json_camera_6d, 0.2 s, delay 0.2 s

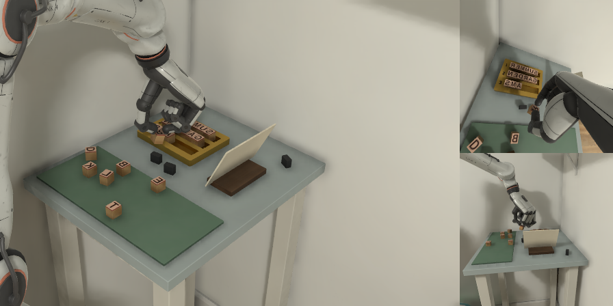R -150 -39 1278, -33 84 44, 82 3 56, 5, tips 23 47 155, 26 83 157, 9 64 89, -15 61 79, -31 60 72. Camera 769, 6 -83 -55
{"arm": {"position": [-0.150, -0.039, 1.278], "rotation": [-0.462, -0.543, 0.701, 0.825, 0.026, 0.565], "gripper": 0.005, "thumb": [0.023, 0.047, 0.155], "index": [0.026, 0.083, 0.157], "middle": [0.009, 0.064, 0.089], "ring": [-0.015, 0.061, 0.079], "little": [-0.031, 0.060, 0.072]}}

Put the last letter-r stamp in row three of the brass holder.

{"arm": {"position": [-0.138, -0.045, 1.292], "rotation": [-0.811, -0.382, 0.442, 0.545, -0.222, 0.809], "gripper": 0.000, "thumb": [0.024, 0.052, 0.154], "index": [0.026, 0.078, 0.155], "middle": [0.009, 0.064, 0.089], "ring": [-0.014, 0.061, 0.080], "little": [-0.031, 0.059, 0.072]}}
